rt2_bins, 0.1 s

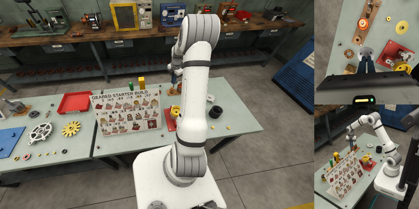R 602 -157 197, 1 0 -100, -91 -40 -1, 4. Base. Head -15 53. Camera -5 131 782, 58 -15 -80, -26 -97 0

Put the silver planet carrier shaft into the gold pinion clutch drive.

0 109 133 132 128 128 128 254 128 128 128 128 128
